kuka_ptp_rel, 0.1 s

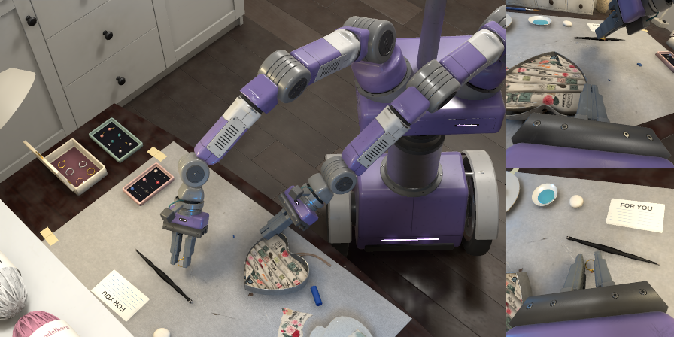R joints 34 53 -27 54 50 33 118, 564 -645 49, 61 -19 -77, -30 -95 0, 20. L joints -44 86 4 57 140 7 16, 486 -441 37, 39 -78 -48, -90 -45 0, 1. Torso joints 102. Camera 1510 -363 1632, -61 -6 -79, -1 100 -6

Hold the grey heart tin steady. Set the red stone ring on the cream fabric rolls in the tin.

R: PTP_REL {A1 -1.43, A2 -2.36, A3 0.49, A4 2.78, A5 -1.06, A6 1.34, A7 -1.96}
R: GRIP(15.8)
L: GRIP(0.0)
